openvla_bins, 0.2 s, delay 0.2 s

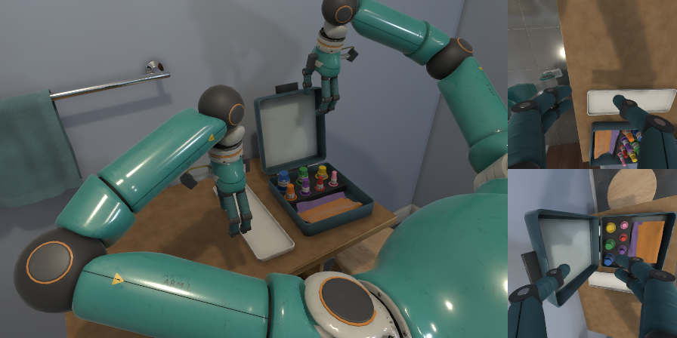R 157 -180 846, -7 64 76, 39 72 -57, 65, tips 0 -41 146, 12 41 147, -12 41 147. L -45 92 651, 2 80 60, -40 -55 74, 60, tips 0 39 146, 12 -37 147, -12 -38 147. Camera 593, -5 -84 -54

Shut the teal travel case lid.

117 115 136 128 128 128 132 128 128 128 128 128 128 128 128 128 112 136 117 128 128 128 121 128 128 128 128 128 128 128 128 128
